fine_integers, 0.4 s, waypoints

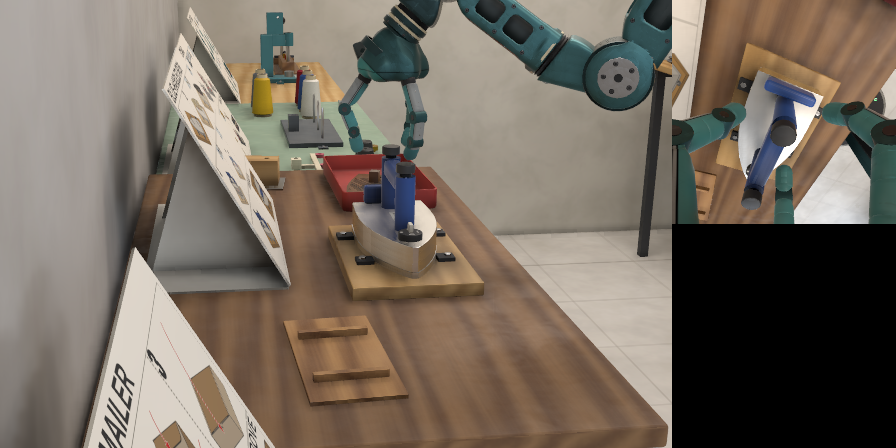R 534 -64 156, 1 0 -100, -100 -7 -1, 80, tips 0 -48 153, 42 24 153, -41 24 153. Base. Camera 491 1304 452, 9 -95 -29, -100 -9 0
53428,-6375,15589,-22954,21363,-47,7961,0,-4820,15262,4201,2426,15257,-4122,2380,15254,0,0,0

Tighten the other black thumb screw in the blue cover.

52212,-6214,19288,-23516,18884,-3060,8003,0,-4859,15265,4176,2445,15303,-4159,2393,15258,10,0,-3
